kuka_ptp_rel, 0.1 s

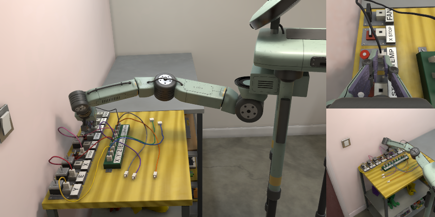R joints 0 103 -113 41 76 -100 110, 935 76 55, 21 -63 -74, -96 -29 -3, 12. Torso joints 609. Base. Camera 155 1284 754, 30 -86 -42, -95 -31 -5

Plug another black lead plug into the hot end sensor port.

PTP_REL {A1 0.06, A2 -0.06, A3 0.02, A4 0.09, A5 -0.03, A6 0.04, A7 0.07}
GRIP(0.0)
